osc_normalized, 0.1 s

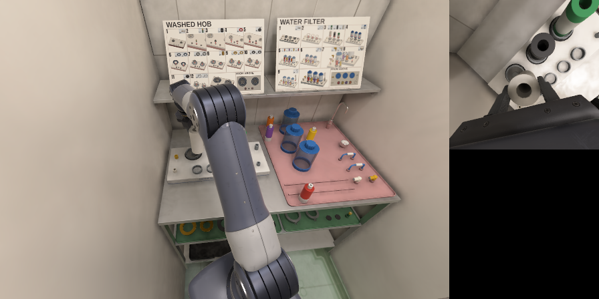R 654 -38 217, 15 -17 -97, -74 -68 1, 57. Base. Camera 16 119 738, 64 -30 -70, -43 -90 0

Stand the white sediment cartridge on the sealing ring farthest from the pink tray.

[0.074, 0.031, -0.048, -0.010, -0.008, 0.000, 0.14, 0.000, 0.000, 0.000]
